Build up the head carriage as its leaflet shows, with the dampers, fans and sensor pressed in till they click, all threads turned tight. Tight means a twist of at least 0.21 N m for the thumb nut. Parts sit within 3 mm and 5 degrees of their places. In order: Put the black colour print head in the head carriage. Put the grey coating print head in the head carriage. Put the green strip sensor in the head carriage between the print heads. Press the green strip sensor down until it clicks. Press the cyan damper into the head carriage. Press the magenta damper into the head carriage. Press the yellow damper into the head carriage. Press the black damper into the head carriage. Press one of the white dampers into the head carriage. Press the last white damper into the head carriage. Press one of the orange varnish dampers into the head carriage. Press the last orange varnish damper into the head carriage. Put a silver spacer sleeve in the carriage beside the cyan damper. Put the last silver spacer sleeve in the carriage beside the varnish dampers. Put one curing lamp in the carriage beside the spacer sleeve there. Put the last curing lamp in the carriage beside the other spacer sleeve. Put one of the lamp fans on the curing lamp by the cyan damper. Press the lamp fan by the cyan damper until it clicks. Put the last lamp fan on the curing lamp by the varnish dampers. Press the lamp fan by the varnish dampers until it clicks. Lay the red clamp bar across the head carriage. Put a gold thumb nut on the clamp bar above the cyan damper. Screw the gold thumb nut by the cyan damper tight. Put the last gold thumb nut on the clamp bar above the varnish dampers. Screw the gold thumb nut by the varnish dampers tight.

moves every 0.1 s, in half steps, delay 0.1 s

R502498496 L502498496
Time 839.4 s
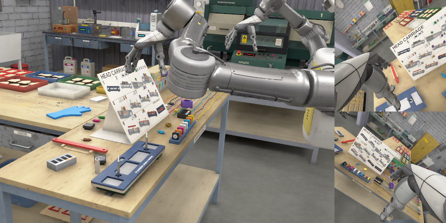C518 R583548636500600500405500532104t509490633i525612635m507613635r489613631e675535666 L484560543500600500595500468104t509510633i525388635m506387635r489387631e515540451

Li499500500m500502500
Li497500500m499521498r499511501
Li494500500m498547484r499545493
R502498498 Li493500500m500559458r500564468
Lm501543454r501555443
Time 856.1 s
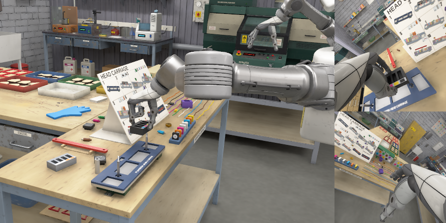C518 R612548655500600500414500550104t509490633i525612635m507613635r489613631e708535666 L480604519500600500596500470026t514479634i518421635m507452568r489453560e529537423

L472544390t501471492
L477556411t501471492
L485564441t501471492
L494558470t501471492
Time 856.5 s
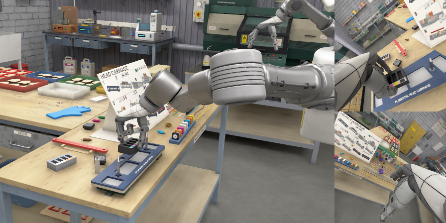C518 R612548655500600500414500550104t509490633i525612635m507613635r489613631e708535666 L474614498500600500596500470026t514479634i518421635m507452568r489453560e537536414

L499542490t501471492
L502524498t502471492
Lt502471492
Lt502471492
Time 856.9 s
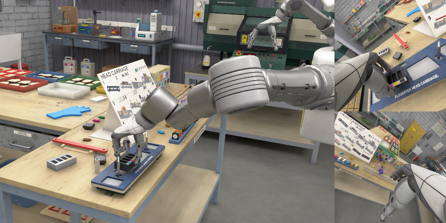C518 R611548655500600500414500550104t509490633i525612635m507613635r489613631e708535666 L473622496500600500596500470026t514479634i518421635m507452568r489453560e536539414

L502496498t502471492
Lt502471492
Lt502471492
Lt502471492
L502498502t502471492
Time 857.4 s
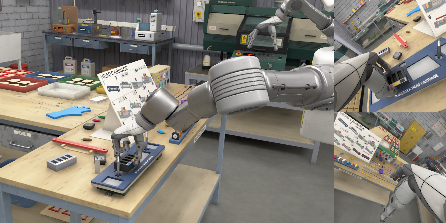C518 R612548655500600500414500550104t509490633i525612635m507613635r489613631e708535666 L473622496500600500596500471026t514479634i518421635m507452568r489453560e536539414

Lt503471492
Lt503471492
Lt503471492
Lt503471492
Lt503471492
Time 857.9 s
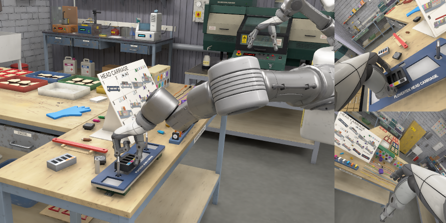C518 R612548655500600500414500550104t509490633i525612635m507613635r489613631e708535666 L473622496500600500596500471026t514479634i518421635m507452568r489453560e536539414

L500498496504498498500t503471492
L498500494508494496500t503471492
L498502494508494498500t503471492
L500506498t504471492
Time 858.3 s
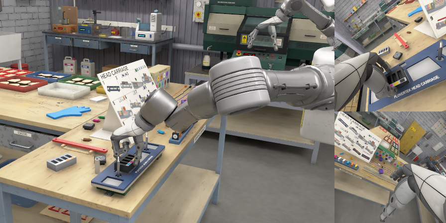C518 R612548655500600500414500550104t509490633i525612635m507613635r489613631e708535666 L473622496501600504596500473026t514479634i518421635m507452568r489453560e537539413

L502508500t504471492
L502508500t504471492
L502506500t504471492
L502506498t504471492
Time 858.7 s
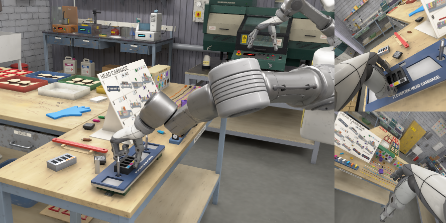C518 R612548655500600500414500550104t509490633i525612635m507613635r489613631e708535666 L473625496501600505596500473026t514479634i518421635m507452568r489453560e536540413

Lt504471492
L502500498
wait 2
Lt503482496i501518496
L502498498t500497500i500503500
Lt500501500i500499500
hold
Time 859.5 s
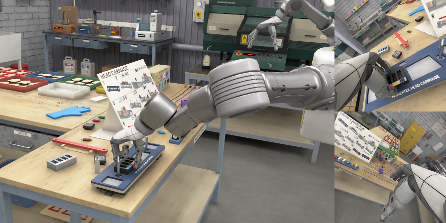C518 R612548655500600500414500550104t509490633i525612635m507613635r489613631e708535666 L473625496501600505596500473029t513480634i518419636m507452568r489453560e536540413

Lt500501500i500499500
L500496500
L500484500t499504500i500497500
L496470500t499508500i500493500m500501505r500502504
L474460507500502500500t498509500i499490500m500501506r500503507
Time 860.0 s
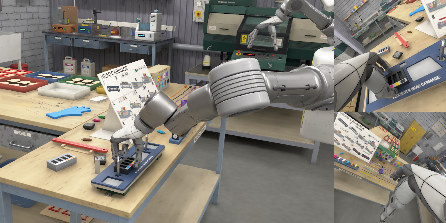C518 R612548655500600500414500550104t509490633i525612635m507613635r489613631e708535666 L472622496501600505596500474034t513484634i518416636m507452569r489454561e537539413

L445460515498506500500t499506500i499493500m500500506r500503507
L413470523498512500500t500502500m500500507r500501506e462502540
L390482528498518502500i499500500m500500506r500500504e449506557
L382490532498520502500r500500503e440516571
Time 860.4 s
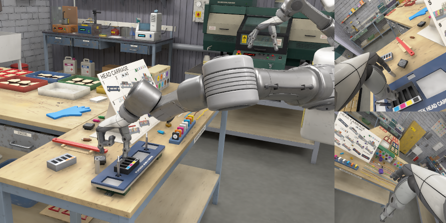C518 R612548655500600500414500550104t509490633i525612635m507613635r489613631e708535666 L456616500502600504594499466043t512490634i517409636m507453578r489457569e530539421

L380496532496522504500m500500502
L382506532496522504500
L384514530498520504500
L394526528498516504500
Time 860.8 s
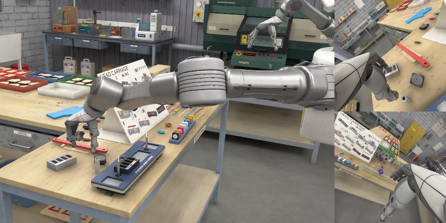C518 R612548655500600500414500551104t509490633i525612635m507613635r489613631e708535666 L431618507502600501587499451043t512490634i516409636m507453580r489457571e518545439

L411536523498512506500
L443542513
L472538503500502504500
L492522498
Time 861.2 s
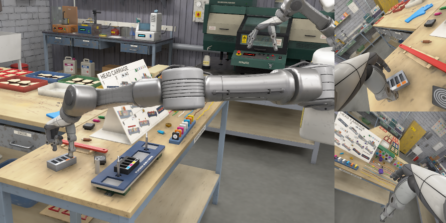C518 R611548655500600500414500550104t509490633i525612635m507613635r489613631e708536666 L417625511501600500584500446043t512490634i516409636m507453580r489457571e512553452

L500508498
hold
hold
L502510500t500501500i500501500
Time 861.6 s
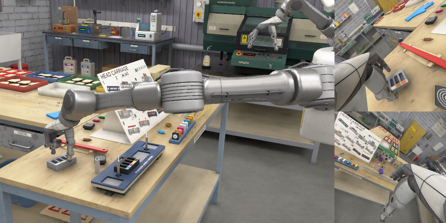C518 R612548655500600500414500550104t509490633i525612635m507613635r489613631e708535666 L417627511500600500584500446043t512490634i516409636m507453580r489457571e512554453

L502520498t500498500i500504500e493510514
L502524498e493510516
L502518498i500504500
L502510498t500498500i500505500
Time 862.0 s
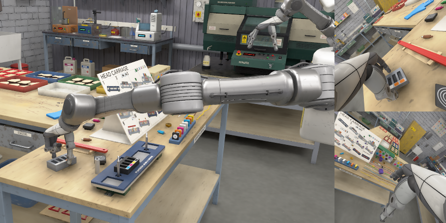C518 R612548655500600500414500551104t509490633i525612635m507613635r489613631e708535666 L417631511500600500584500446039t512488634i516413636m507453580r489457571e511555454

Lt500498500i500505500
L502498500t500498500i500505500
Lt500498500i500506500
Lt500497500i500506500
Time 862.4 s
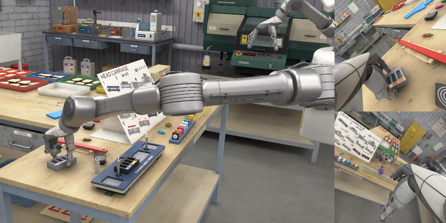C518 R612548655500600500414500550104t509490633i525612635m507613635r489613631e708535666 L417632511500600500584500446034t513486634i516419636m507453580r489457571e511556454

Li500501500
Lt501497500
Lt501496500
Lt501495500
Lt501495500
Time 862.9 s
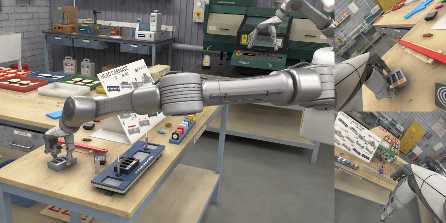C518 R612548655500600500414500550104t509490633i525612635m507613635r489613631e708535666 L417632511500600500584500446030t513483634i516420636m507453580r489457571e511556454

Lt500494499i500508498
Lt501484497i502519496m500500497r500499498
Lt502474494i504529492r500500497
Lt502472493i504529492m500500496r500500497
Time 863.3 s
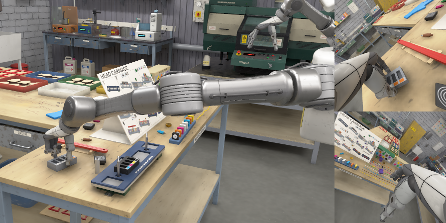C518 R612548655500600500414500551104t509490633i525612635m507613635r489613631e708535666 L416632511500600500584500446027t514480634i517422635m507453577r489456569e511556454

Lt502471492i503529491m500500497r500500497
Lt503470492m500500497r500500497
Lt502471492m500500497r500500497
Lt502471493m500500497r500499497
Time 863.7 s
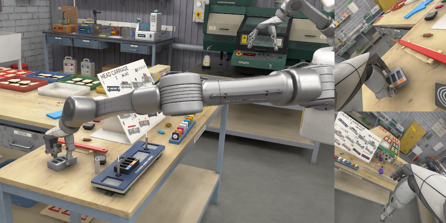C518 R612548655500600500414500550104t509490633i525612635m507613635r489613631e708535666 L417632511500600500584500446026t514480634i515423635m507453574r489456566e511556454

Lt502471493m500500497r500499497
Lt502471493m500500497r500499497
L504496498t502470493m500500497r500499497
Lt502470493m500499497
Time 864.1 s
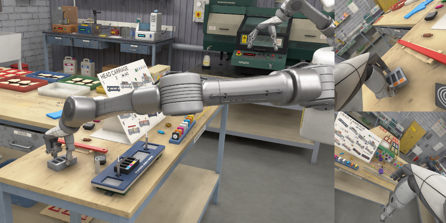C518 R612548655500600500414500550104t509490633i525612635m507613635r489613631e708535666 L417632511500600500584500446027t513480634i515423635m507453570r489455562e511556454

Lt502470492r500499498
Lt502470492r500499499
Lt502470492
L504490500t502470492
L508478500t502470492
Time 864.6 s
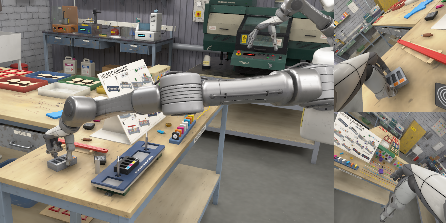C518 R612548655500600500414500550104t509490633i525612635m507613635r489613631e708535666 L417632511500600500584500446027t514480634i515423635m507452568r489454560e511555454

L522464501t501471492
L546456504500498500500t501471492
L574452508500492500500t501471493
L600450511500488500500t501471493
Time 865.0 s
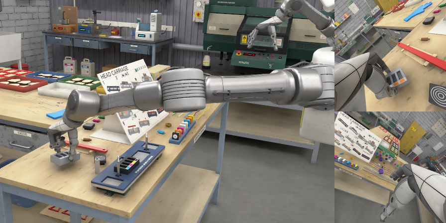C518 R611548655500600500414500550104t509490633i525612635m507613635r489613631e708535666 L423625511500600500585500447027t514480634i515423635m507452568r489454560e514549445

L617452514500484498500t501471492
L625456515500484498500t501470492
L629462517500484498500t501470492
L631472517500482498500t501470492
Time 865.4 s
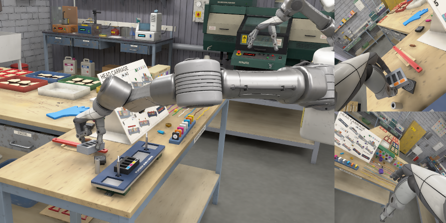C518 R612548655500600500414500550104t509490633i525612635m507613635r489613631e708535666 L447615514499600500590501457027t514480634i515423635m507452568r489454560e522542431

L631484515500482498500t501470492e519486475
L629498515500484498500t500471492e513490485
L609516514500488498500t500471492
L576534510t500470492
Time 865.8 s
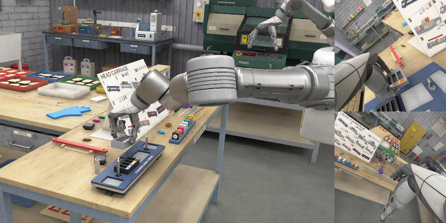C518 R612548655500600500414500550104t509490633i525612635m507613635r489613631e708535666 L473613517498600500595502469027t513480634i515423635m507452568r489454560e525541426

L544542504t500470492
L520536501500500496500t500470492
L508522498t500471492
Lt500471492
